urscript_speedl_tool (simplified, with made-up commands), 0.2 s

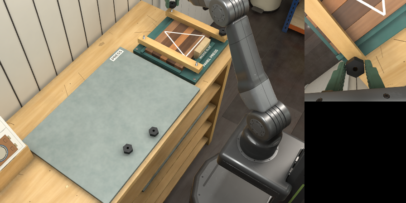R 86 1069 1306, -1 100 0, -93 0 -37, 35. Base. Camera 1175, 0 81 59, 100 0 0

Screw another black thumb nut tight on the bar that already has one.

speedl(in_tool([0.000, 0.001, 0.021, 0.00, 0.00, 0.00]), a=5)
rq_move(199)
set_base([0.000, 0.000, 0.00])
